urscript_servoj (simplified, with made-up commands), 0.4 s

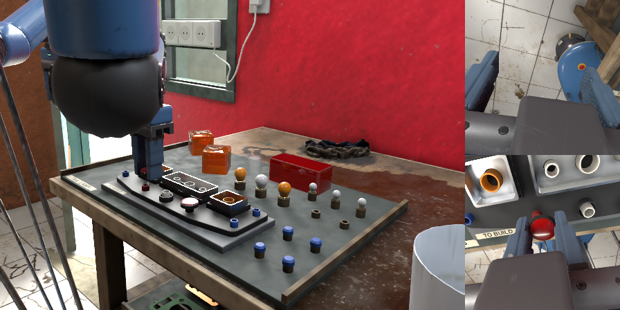R joints -45 -3 104 0 -102 50, 321 22 74, 0 -1 -100, -9 -100 1, 28. L joints 35 8 104 0 -113 -35, 406 444 145, 0 0 -100, 0 -100 0, 94. Torso joints 710. Base. Camera -122 -510 320, 76 58 -30, 61 -79 3
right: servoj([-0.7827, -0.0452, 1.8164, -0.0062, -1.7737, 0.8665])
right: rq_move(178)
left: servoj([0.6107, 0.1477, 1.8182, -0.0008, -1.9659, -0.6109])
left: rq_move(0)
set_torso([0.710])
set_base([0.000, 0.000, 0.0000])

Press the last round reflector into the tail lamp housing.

right: servoj([-0.7991, -0.0375, 1.7794, -0.0010, -1.7424, 0.8847])
right: rq_move(255)
set_base([0.000, 0.000, 0.0002])
